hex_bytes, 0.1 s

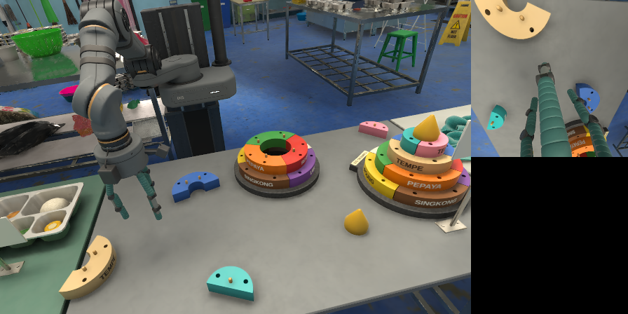R -283 477 486, 0 100 2, -80 -1 60, 87. Base. Camera 582, -6 57 82, 99 10 0

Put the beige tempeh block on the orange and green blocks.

92D83B8208027FA87251C800800800
